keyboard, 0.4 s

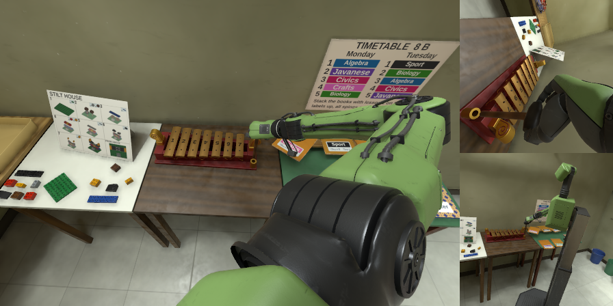R 110 624 565, 3 79 62, -100 -1 7, 34, tips 14 12 124, 15 77 125, 6 45 63, -10 43 56. Base. Head -46 53. Camera 871, 0 80 60, 100 0 0

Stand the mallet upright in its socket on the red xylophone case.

> d1 f31 x15
